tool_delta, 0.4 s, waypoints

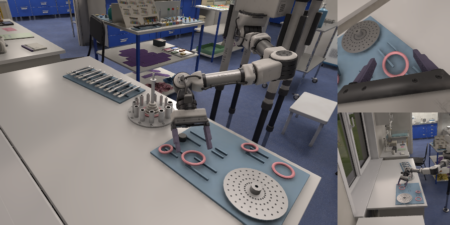R 113 467 548, 18 61 -77, -97 -1 -24, 94. Base. Camera 529, 4 53 85, 100 -7 0

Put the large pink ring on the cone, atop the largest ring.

R473496523489501509493 B500500500
